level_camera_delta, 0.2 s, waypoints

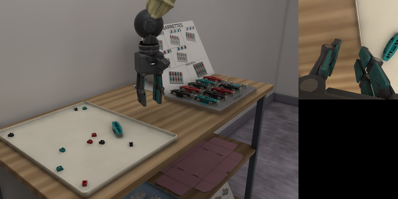R -2 322 867, 0 100 0, -93 0 -37, 40. Base. Camera 411, 0 35 93, 100 1 0

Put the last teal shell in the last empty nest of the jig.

R453500463500507501500 B500500500
